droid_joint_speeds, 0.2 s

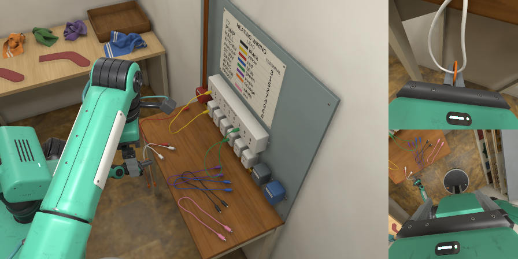R joints 160 13 -103 79 -24 107 -111, 347 5 1533, 0 0 -100, 0 -100 0, 110. L joints -37 24 16 87 75 13 -37, 331 617 665, 83 43 -36, 46 -89 -1, 3. Torso joints 690. Base. Camera 417 -467 2110, 10 66 -74, 99 -16 -1

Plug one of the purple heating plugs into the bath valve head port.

[0.00, -0.01, 0.00, -0.01, 0.00, 0.00, 0.00, 0.00, -0.27, -0.30, 0.56, 0.60, 0.38, -0.58, -0.59, 1.00, -0.001, 0.000, 0.000, 0.00]
